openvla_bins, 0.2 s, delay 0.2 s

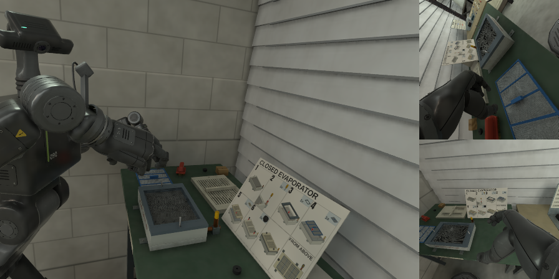R -159 46 558, -19 55 82, 98 4 20, 78, tips 15 0 124, 24 93 126, 7 94 125, -10 41 66, -21 39 60. L -285 97 1325, 28 84 46, -50 -28 82, 21, tips 15 -22 125, 15 -72 126, 6 -43 75, -10 -40 66, -21 -39 60. Base. Camera 609, 10 -96 -27

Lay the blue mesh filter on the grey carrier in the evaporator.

128 128 128 128 128 128 207 128 128 128 128 128 128 128 128 128 128 128 128 128 128 128 126 139 132 131 136 123 57 128 128 128 128 128 128 128 128 128 128 128 128 128 128 128 128 128 128
